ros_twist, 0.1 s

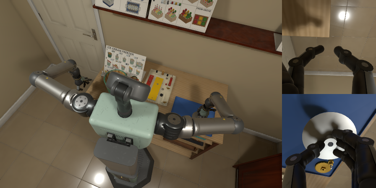R 419 -523 98, -3 0 -100, -94 -34 3, 21, tips 0 -17 144, 23 15 145, 0 22 148, -23 14 146. L 420 544 130, 1 1 -100, -99 15 -1, 19, tips 0 19 145, 23 -102 129, 0 -17 147, -23 -103 129. Base. Camera -242 -132 1327, 52 10 -85, 24 -97 3

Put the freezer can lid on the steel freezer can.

right_twist: {linear: {x: 0.026, y: 0.154, z: 0.102}, angular: {x: 0.00, y: 0.00, z: 0.00}}
right_gripper: {position: 0.006}
right_thumb: {thumb_x: 0.000, thumb_y: 0.000, thumb_z: 0.000}
right_index: {index_x: 0.000, index_y: 0.000, index_z: 0.000}
right_middle: {middle_x: 0.000, middle_y: 0.012, middle_z: -0.001}
right_ring: {ring_x: 0.000, ring_y: 0.000, ring_z: 0.000}
left_twist: {linear: {x: 0.000, y: 0.003, z: -0.002}, angular: {x: 0.00, y: 0.00, z: 0.00}}
left_gripper: {position: 0.019}
left_thumb: {thumb_x: 0.000, thumb_y: 0.000, thumb_z: 0.000}
left_index: {index_x: 0.000, index_y: 0.000, index_z: 0.000}
left_middle: {middle_x: 0.000, middle_y: 0.000, middle_z: 0.000}
left_ring: {ring_x: 0.000, ring_y: 0.000, ring_z: 0.000}
cmd_vel: {linear: {x: 0.000, y: 0.000}, angular: {z: 0.00}}
